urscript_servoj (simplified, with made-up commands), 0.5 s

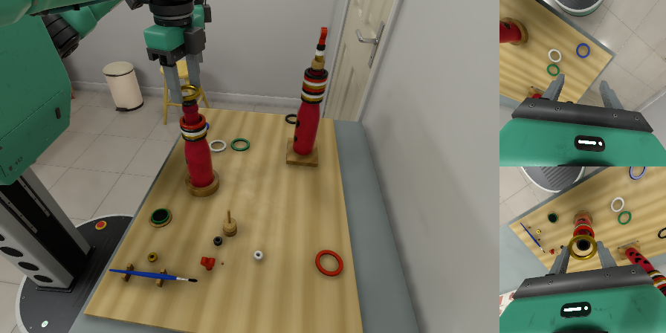R joints 123 17 -100 99 -59 85 -84, 498 13 290, 0 0 -100, 32 95 0, 54. L joints 127 60 -108 121 113 -94 76, 457 282 260, -1 0 -100, -30 95 0, 71. Torso joints 551. Base. Camera 659 -464 542, -5 73 -69, 100 8 1
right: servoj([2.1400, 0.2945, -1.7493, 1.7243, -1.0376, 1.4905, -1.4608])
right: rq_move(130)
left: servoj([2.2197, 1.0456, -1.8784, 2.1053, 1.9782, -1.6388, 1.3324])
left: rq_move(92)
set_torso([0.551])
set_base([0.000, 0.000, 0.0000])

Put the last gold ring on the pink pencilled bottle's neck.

right: servoj([2.0801, 0.2972, -1.7867, 1.7677, -1.1054, 1.4272, -1.4361])
right: rq_move(152)
left: servoj([2.0682, 0.9216, -1.9518, 2.1094, 1.8417, -1.4447, 1.4390])
set_torso([0.550])
